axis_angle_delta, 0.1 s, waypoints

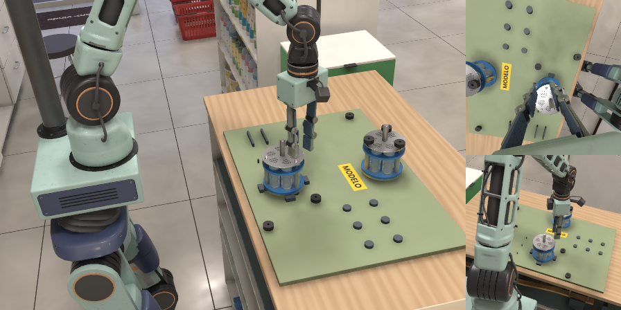R 464 -57 155, -1 1 -100, -89 -45 1, 33. Base. Camera 148 -1032 832, 13 82 -56, 98 -20 -7

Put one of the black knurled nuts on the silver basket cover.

position: 2.3 -3.3 -6.8; rotation: -0.06 -0.14 0.99 2.0; gripper: 3.7
base: 0.0 0.0 0.0
